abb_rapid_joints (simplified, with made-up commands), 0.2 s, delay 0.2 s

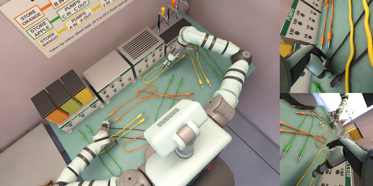R joints 39 83 -21 101 146 -90 -42, 452 -330 147, 12 1 -99, 0 100 1, 81, tips 13 -10 103, 18 89 104, 3 90 105. L joints 69 76 -85 129 42 -56 62, 449 207 4, 20 22 -95, -72 69 0, 13, tips 14 -21 90, 14 -57 92, 5 -36 62. Torso joints 212. Base. Camera 54 115 1104, 36 -17 -92, -64 -76 -10
T_ROB_R: MoveAbsJ [39.0,83.4,-21.2,101.5,145.9,-90.4,-41.9], v10, fine, tool0;
T_ROB_R: g_MoveTo 80.6;
T_ROB_R: Set_thumb [12.7,-10.4,103.3];
T_ROB_R: Set_index [17.8,89.1,104.2];
T_ROB_R: Set_middle [3.4,89.7,105.2];
T_ROB_L: MoveAbsJ [69.0,75.8,-85.5,129.5,41.8,-56.1,62.4], v10, fine, tool0;
T_ROB_L: g_MoveTo 12.6;
T_ROB_L: Set_thumb [14.3,-21.4,90.5];
T_ROB_L: Set_index [14.2,-56.8,91.8];
T_ROB_L: Set_middle [5.2,-36.4,62.4];
Set_torso [212.0];
Set_base [0.0,0.0,0.0];

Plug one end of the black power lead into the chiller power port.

T_ROB_R: Set_thumb [12.6,-10.3,103.3];
T_ROB_R: Set_index [17.8,89.0,104.3];
T_ROB_R: Set_middle [3.4,89.6,105.3];
T_ROB_L: MoveAbsJ [68.0,75.3,-85.5,128.8,40.7,-55.8,62.5], v20, fine, tool0;
T_ROB_L: g_MoveTo 12.7;
T_ROB_L: Set_thumb [14.3,-21.2,90.6];
T_ROB_L: Set_index [14.0,-56.9,91.9];
T_ROB_L: Set_middle [5.2,-36.4,62.5];
Set_base [0.2,0.0,0.0];
